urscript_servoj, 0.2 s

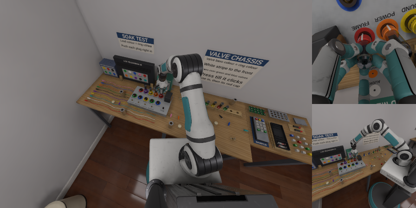R joints -11 49 84 0 46 17, 662 121 133, 0 0 -100, 99 -10 0, 21, tips 0 -17 146, 18 -6 146, 11 16 147, -11 16 146, -17 -5 147. Torso joints 769. Base. Camera 14 187 902, 55 -1 -84, -2 -100 0
servoj([-0.1977, 0.8597, 1.4729, -0.0007, 0.8100, 0.3033])
rq_move(220)
set_thumb([0.000, -0.017, 0.146])
set_index([0.018, -0.006, 0.146])
set_middle([0.011, 0.016, 0.147])
set_ring([-0.011, 0.016, 0.146])
set_little([-0.017, -0.005, 0.147])
set_torso([0.769])
set_base([0.000, 0.000, 0.0000])

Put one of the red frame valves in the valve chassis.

servoj([-0.1978, 0.8727, 1.4690, -0.0009, 0.8014, 0.3035])
rq_move(244)
set_thumb([0.000, -0.004, 0.139])
set_index([-0.002, 0.002, 0.134])
set_middle([0.000, -0.004, 0.134])
set_ring([-0.001, -0.002, 0.134])
set_little([0.004, 0.002, 0.135])
